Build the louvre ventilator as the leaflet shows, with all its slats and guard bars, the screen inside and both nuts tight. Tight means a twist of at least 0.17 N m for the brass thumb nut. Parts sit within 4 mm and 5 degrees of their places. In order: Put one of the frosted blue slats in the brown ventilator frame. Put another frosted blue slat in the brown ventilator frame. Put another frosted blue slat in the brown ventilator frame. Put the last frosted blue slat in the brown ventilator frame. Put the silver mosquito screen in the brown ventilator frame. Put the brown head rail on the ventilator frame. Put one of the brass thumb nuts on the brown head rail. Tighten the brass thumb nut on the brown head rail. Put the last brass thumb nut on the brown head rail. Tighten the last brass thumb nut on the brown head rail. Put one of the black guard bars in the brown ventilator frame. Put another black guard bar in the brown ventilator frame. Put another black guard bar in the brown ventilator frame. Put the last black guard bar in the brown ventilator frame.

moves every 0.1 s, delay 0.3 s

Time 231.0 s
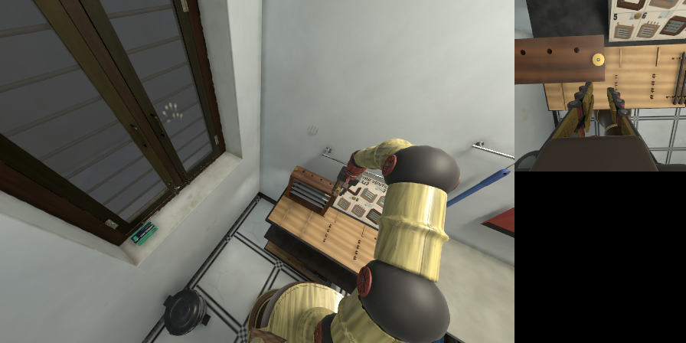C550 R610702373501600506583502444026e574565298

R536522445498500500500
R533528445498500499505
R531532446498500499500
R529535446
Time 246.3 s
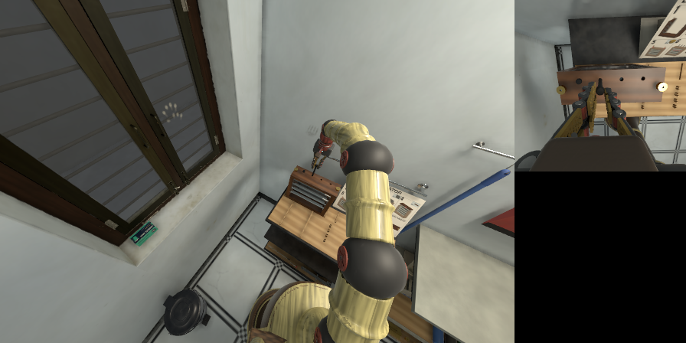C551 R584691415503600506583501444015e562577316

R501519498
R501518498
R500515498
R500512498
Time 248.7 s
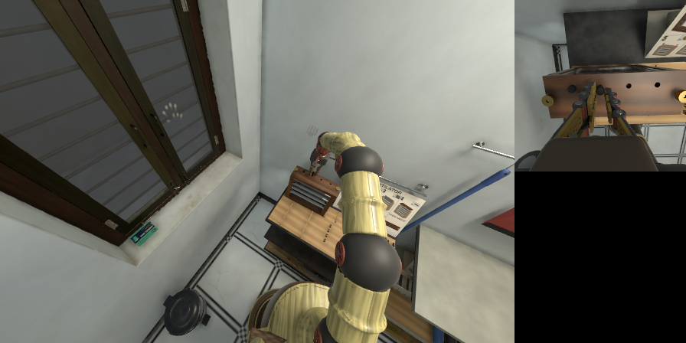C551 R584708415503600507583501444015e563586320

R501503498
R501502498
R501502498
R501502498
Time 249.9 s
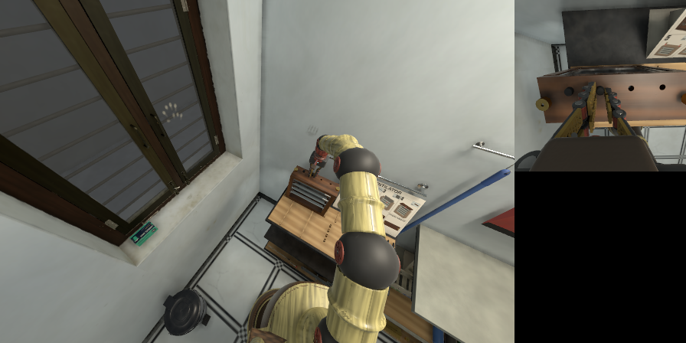C551 R584712415503600507583501444015e564588321

hold
hold
hold
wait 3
R501490498
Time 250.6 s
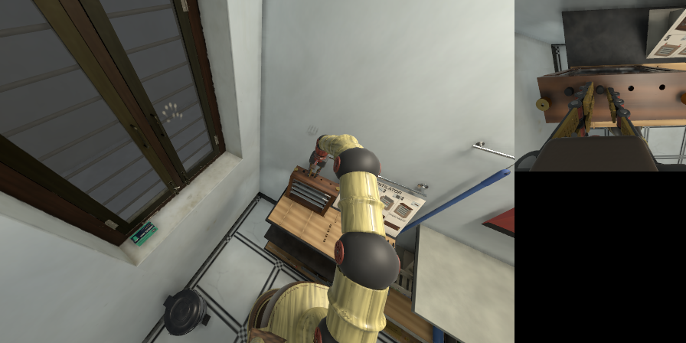C551 R584712415503600507583501444026e564588321

R501476498
R508465489
R518465472
R529475456
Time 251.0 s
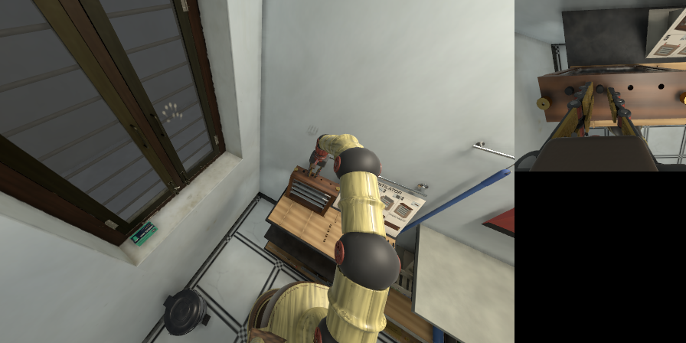C551 R584710415503600507583501444026e563588321

R536489447
R539501443
R539505444
R538506444
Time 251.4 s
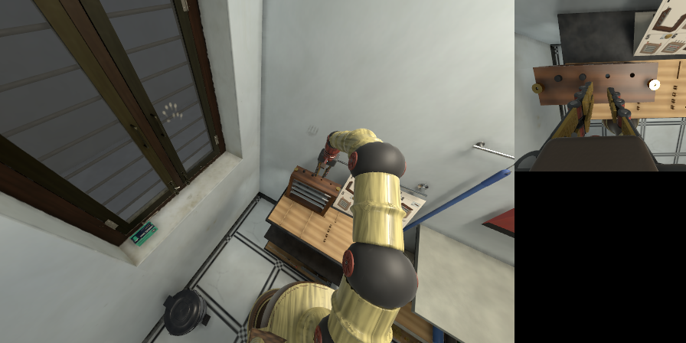C551 R592699403503600508583501444026e566575312

R538505444
R538505443
R538505442
R537510442499500500495
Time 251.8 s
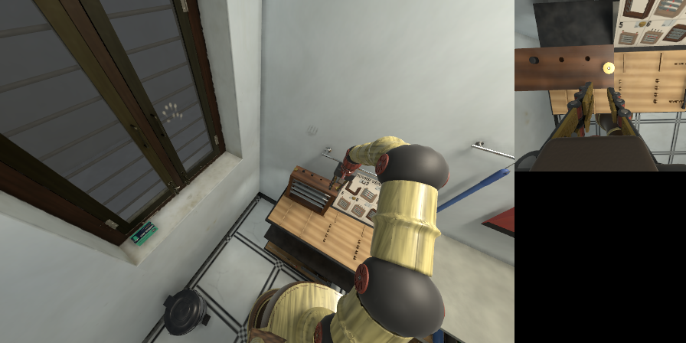C550 R607701380503600508583502444026e573566300

R536514444
R534520445498500500500
R532525447498500500505
R531529448498500500500
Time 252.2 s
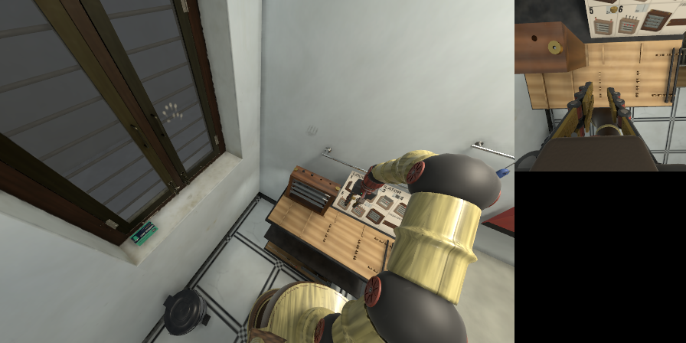C550 R623705357503600508583502444026e580562289

R531531449498500500500
R530532448498500500500
R529532448498501500500
R529532448498501500500
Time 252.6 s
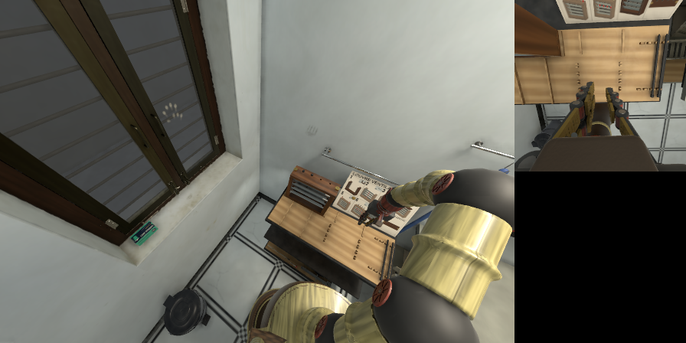C550 R637716335501600506583502444021e590564283

R529532449498500499500
R529532449498500499500
R529532449498500500500
R530534450498500500500
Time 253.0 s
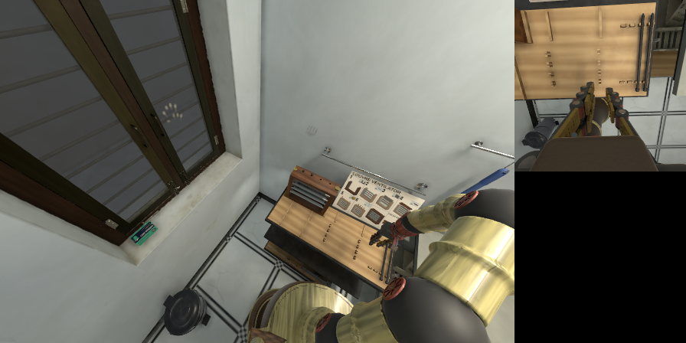C550 R649730314500600504582502444021e603572277

R528537451
R523542459498500499500
R516549472
R507548485
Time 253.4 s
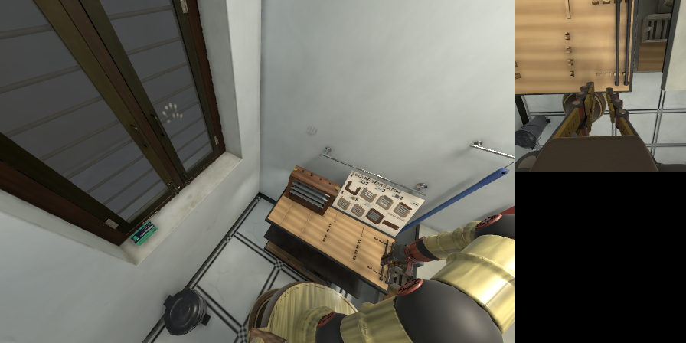C550 R661745293499600502583502444021e616582269

R502538494
R500522500
R499508500
R498500499
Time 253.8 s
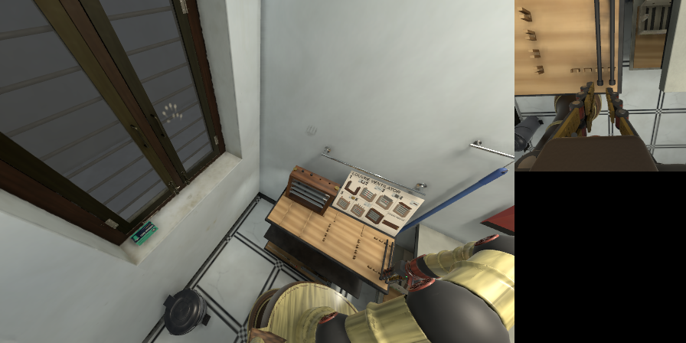C550 R667765283499600501583501444021e627598265

hold
hold
hold
R499499501
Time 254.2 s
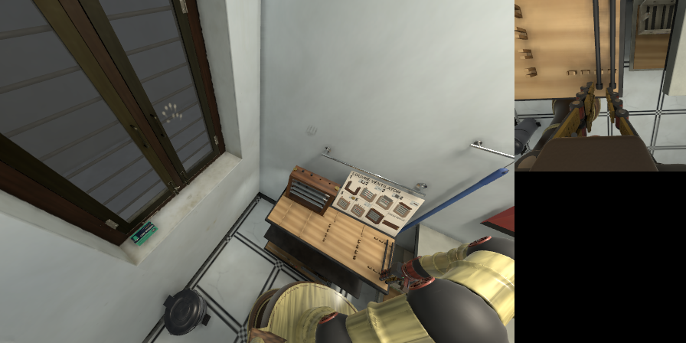C550 R667769282500600500583500444021e629603266

R498499502
hold
hold
hold
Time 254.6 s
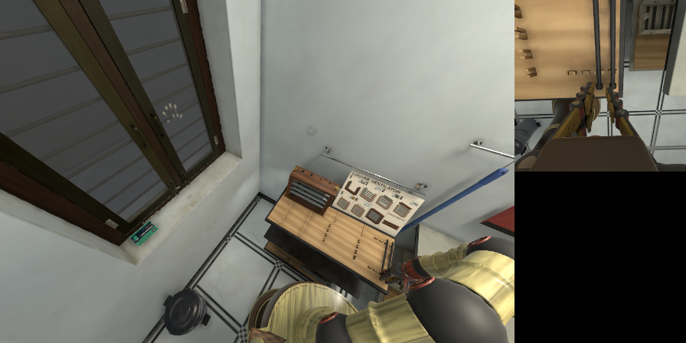C550 R667769283500600500583500444021e629603266

R499505499
R499512499
R499514500
R500510500
R499505500
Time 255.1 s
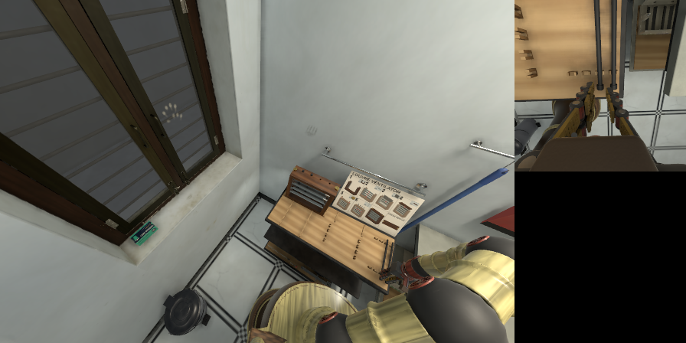C550 R667770283500600500583500444021e629604266

R497501499500501500500
hold
R499497499
hold
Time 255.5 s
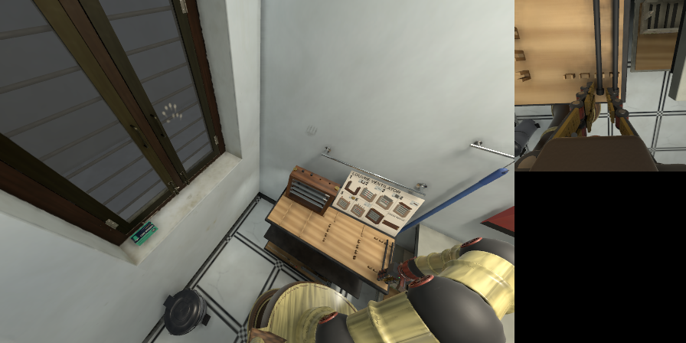C550 R667775283499600500583501444021e630609267

hold
hold
R499498499
hold
hold
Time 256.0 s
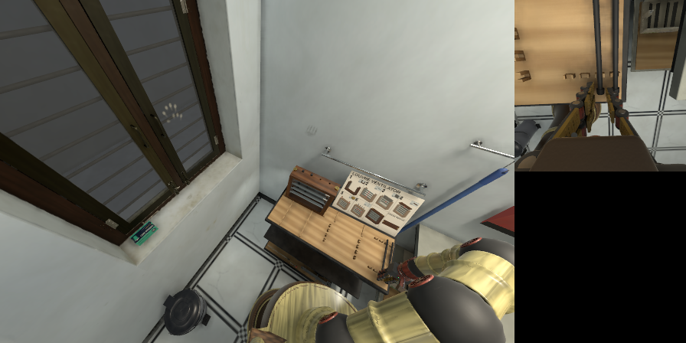C550 R667775283499600500582501443021e630609267

R499499499
R499501499
R499502499500499499500
R499502499
R498502500
R498503500
